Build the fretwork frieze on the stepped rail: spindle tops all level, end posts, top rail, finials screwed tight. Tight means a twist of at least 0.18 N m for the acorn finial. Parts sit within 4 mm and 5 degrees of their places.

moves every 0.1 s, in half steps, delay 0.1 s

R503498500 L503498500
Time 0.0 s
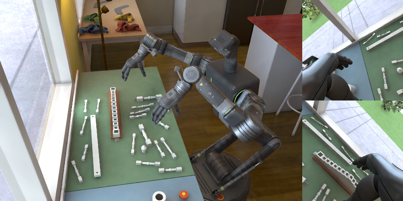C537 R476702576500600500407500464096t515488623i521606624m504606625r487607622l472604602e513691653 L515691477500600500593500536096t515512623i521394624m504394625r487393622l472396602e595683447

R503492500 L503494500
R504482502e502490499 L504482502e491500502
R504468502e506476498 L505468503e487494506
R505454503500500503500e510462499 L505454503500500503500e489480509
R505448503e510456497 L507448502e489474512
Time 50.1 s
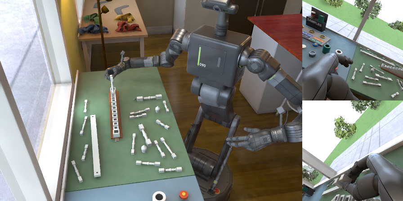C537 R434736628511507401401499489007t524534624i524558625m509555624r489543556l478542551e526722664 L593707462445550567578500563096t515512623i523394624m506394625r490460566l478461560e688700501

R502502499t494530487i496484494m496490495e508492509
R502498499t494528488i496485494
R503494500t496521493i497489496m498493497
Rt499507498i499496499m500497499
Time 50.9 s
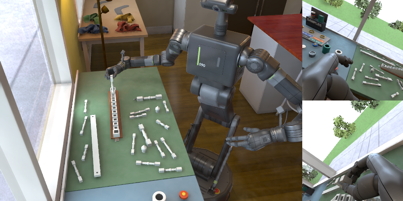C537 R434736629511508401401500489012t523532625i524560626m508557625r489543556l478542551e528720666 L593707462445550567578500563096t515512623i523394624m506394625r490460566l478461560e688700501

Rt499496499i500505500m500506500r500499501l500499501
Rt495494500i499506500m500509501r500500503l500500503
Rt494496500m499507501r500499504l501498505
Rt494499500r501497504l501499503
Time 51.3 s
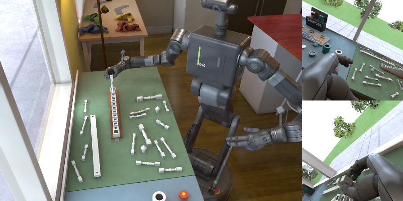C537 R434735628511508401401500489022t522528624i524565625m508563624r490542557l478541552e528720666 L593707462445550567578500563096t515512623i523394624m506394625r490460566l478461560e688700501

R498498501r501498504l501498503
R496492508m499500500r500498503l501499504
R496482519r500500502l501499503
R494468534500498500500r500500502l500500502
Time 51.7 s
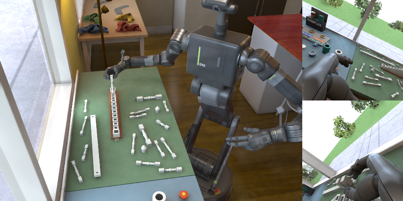C537 R434735629511508401401500489025t516527624i524567625m507567625r490540563l479539557e528720666 L593707462445550567578500563096t515512623i523394624m506394625r490460566l478461560e688700501

R492454543501494502500r500500502
R489440543505484503500t499500500r500500502
R488434539510474505500r500501501
R488430529512466508500
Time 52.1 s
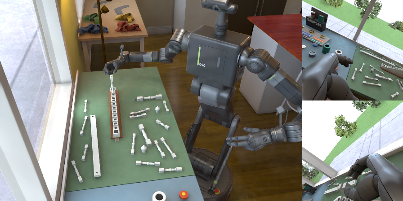C537 R433728637515509401401500485025t516527624i524567625m506567625r490539565l479539559e524715670 L593707462445550567578500563096t515512623i523394624m506394625r490460566l478461560e688700501

R489430525513464510500i500499500
R490430522512462511500
R491432521512464511500
R493442516511468509500
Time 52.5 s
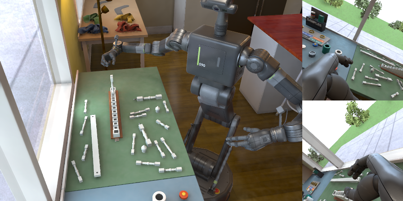C537 R432715642535518408407496464025t515527624i524566625m506567625r490540566l479539559e511704674 L593707462445550567578500563096t515512623i523394624m506394625r490460566l478461560e688700501

R496456511508476506500
R498476504
hold
hold
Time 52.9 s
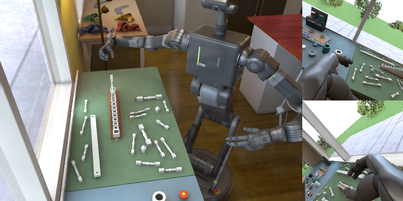C537 R431707645549524416414494449025t515527624i524566625m506567625r490540566l479539559e500695673 L593707462446550567578500563096t515512623i523394624m506394625r490460566l478461560e688700501

R500498497
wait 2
Re496512493
Re493524482
Re489532475
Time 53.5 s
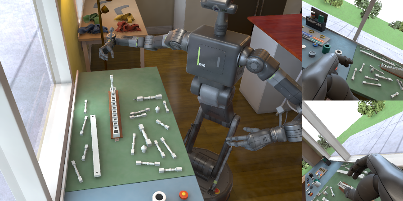C537 R431707645549524416414494449025t515527624i524566625m506567625r490540566l479539559e500695673 L593707462446550567578500563096t515512623i523394624m506394625r490460566l478461560e688700501

Re488532473
Re488524479
hold
hold
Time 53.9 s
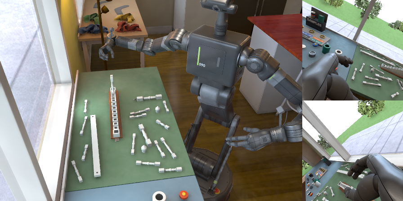C537 R431707645549524416414494449025t515527624i524566625m506567625r490540566l479539559e498701668 L593707462445550567578500563096t515512623i523394624m506394625r490460566l478461560e688700501

hold
R496502485506500500500t500497500i500504500m500503500
R490508469510502502500m500504500
R482520442517506504500
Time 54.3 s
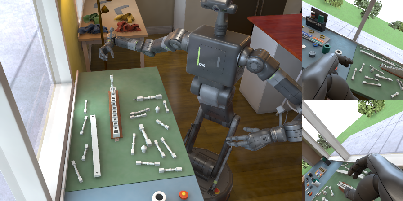C537 R431707644549526417414495449028t515525624i524568625m506568625r490540566l479539559e498702668 L593707462446550567578500563096t515512623i523394624m506394625r490460566l478461560e688700501

R476528418524508506500
R472536398531510508500
R468538388533512508500
R467540387535514507500
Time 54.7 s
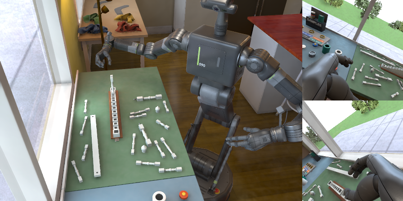C537 R426714629543541420412499452032t515524624i524570625m506571625r490540566l479539559e500706666 L593707462446550567578500563096t515512623i523394624m506394625r490460566l478461560e688700501

R466540385536514509500
R466540385536514509500
R466540385536514509500
R466542385536514509500
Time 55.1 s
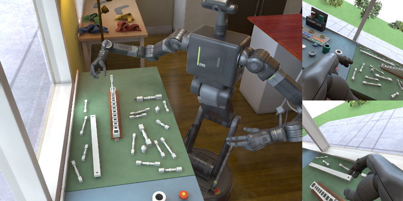C537 R420722609534560428408504460032t515524624i524570625m506571625r490540566l479539559e501709664 L593707462446550567578500563096t515512623i523394624m506394625r490460566l478461560e688700501

R466542382537514510500
R466542382537514510500
R466542379540516510500
R466542382540516510500
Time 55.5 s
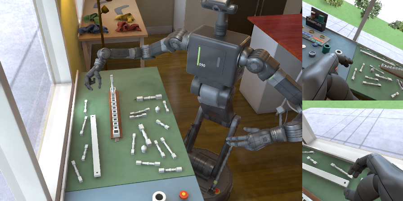C537 R414731588525577442405507469032t515524624i524570625m506571625r490540566l479539559e494706661 L593707462446550567578500563096t515512623i523394624m506394625r490460566l478461560e688700501

R466542385540516510500
R466540392540516510500
R466540395540516510500
R465540393540516510500
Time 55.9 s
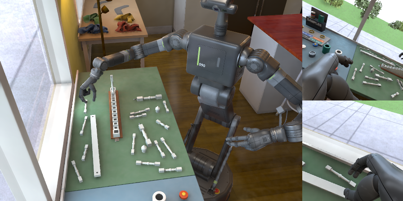C537 R408740568515591462402508480032t515524624i524570625m506571625r490540566l479539559e480699651 L593707462446550567578500563096t515512623i523394624m506394625r490460566l478461560e688700501

R467542389539516512500
R467542387540516510500
R470544390540514510500
R475556406539514509500
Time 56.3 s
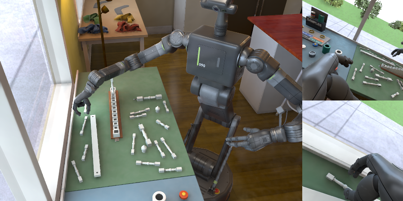C537 R401748548506599484401505491032t515524624i524570625m506571625r490540566l479539559e472705624 L593707462446550567578500563096t515512623i523394624m506394625r490460566l478461560e688700501

R483570433536514509500
R492566465528510508500
R497552487519506507500
R500528503
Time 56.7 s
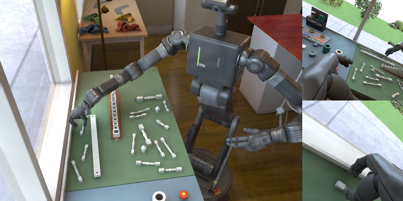C537 R398759537501600505400501499032t515524624i524570625m506571625r490540566l479539559e473706597 L593707461446550567578500563096t515512623i523394624m506394625r490460566l478461560e688700501

R501514504504502502500
hold
hold
hold
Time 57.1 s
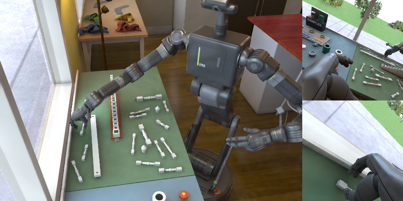C537 R398762537499600508400499500032t515524624i524570625m506571625r490540566l479539559e474706594 L593707462446550567578500563096t515512623i523394624m506394625r490460566l478461560e688700501

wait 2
R501498504
hold
R501498504
hold
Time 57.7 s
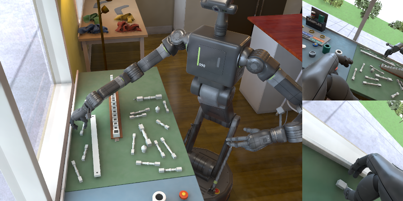C537 R398762537499600508400499500032t515524624i524570625m506571625r490540566l479539559e474706594 L593707461446550567578500563096t515512623i523394624m506394625r490460566l478461560e688700501

hold
R501506502
R501514502499502498500
R501526502
R500532500
